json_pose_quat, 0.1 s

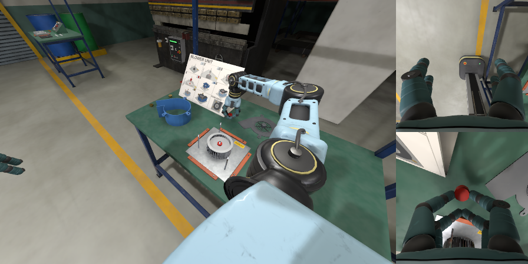R 371 -647 54, 0 0 -100, -92 -39 0, 21, tips 19 -18 130, 19 19 131, -19 6 126, -19 -6 126. L 544 172 266, 0 0 -100, 0 -100 0, 112, tips 19 66 131, 19 -66 131, -19 -66 131, -19 66 131. Base. Head -49 46. Camera 107 -63 551, 46 -52 -72, -75 -66 0
{"right": {"position": [0.371, -0.647, 0.054], "rotation": [0.000, 0.835, -0.550, -0.002], "gripper": 0.021, "thumb": [0.019, -0.018, 0.130], "index": [0.019, 0.019, 0.131], "middle": [-0.019, 0.006, 0.126], "ring": [-0.019, -0.006, 0.126]}, "left": {"position": [0.544, 0.172, 0.266], "rotation": [0.001, -1.000, 0.000, 0.001], "gripper": 0.112, "thumb": [0.019, 0.066, 0.131], "index": [0.019, -0.066, 0.131], "middle": [-0.019, -0.066, 0.131], "ring": [-0.019, 0.066, 0.131]}, "base": [0.000, 0.000, 0.000], "head": [-0.848, 0.800]}

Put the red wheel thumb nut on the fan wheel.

{"right": {"position": [0.365, -0.634, 0.100], "rotation": [0.000, 0.942, -0.336, -0.003], "gripper": 0.007, "thumb": [0.019, -0.004, 0.125], "index": [0.019, -0.003, 0.121], "middle": [-0.019, -0.003, 0.122], "ring": [-0.019, 0.002, 0.122]}, "left": {"rotation": [0.000, -1.000, 0.000, 0.000]}, "head": [-0.846, 0.800]}
